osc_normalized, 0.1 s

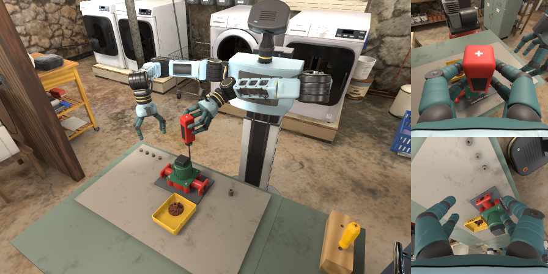R 482 -348 191, 13 17 -98, -78 63 1, 80, tips 19 -48 131, 19 48 131, -19 48 131, -19 -48 132. L 472 -165 269, 78 -43 -45, -48 -88 -1, 35, tips 19 25 130, 19 -26 131, -19 -26 131, -19 25 131. Base. Camera 1096 223 766, -71 -36 -60, -44 90 -2

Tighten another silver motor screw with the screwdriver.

[0.000, 0.000, 0.000, 0.000, 0.000, 0.000, -0.43, 0.000, 0.000, 0.000, 0.000, 0.000, 0.000, 0.000, 0.000, 0.000, 0.000, 0.000, 0.000, 0.026, -0.049, -0.011, 0.000, 0.000, 0.000, 0.65, 0.000, 0.000, 0.000, 0.000, 0.000, 0.000, 0.000, 0.000, 0.000, 0.000, 0.000, 0.000, 0.000, 0.000, 0.000]
